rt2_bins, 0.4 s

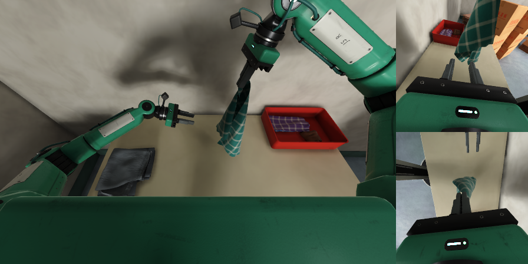R 513 -141 554, -3 24 -97, 99 11 -1, 2. L 565 32 315, 1 -95 -32, -100 -1 1, 36. Base. Head 0 54. Camera 129 0 819, 58 0 -82, 0 -100 0

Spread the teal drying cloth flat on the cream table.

0 136 130 124 111 122 166 251 128 128 128 128 128 128 172 128 128 128 128 128
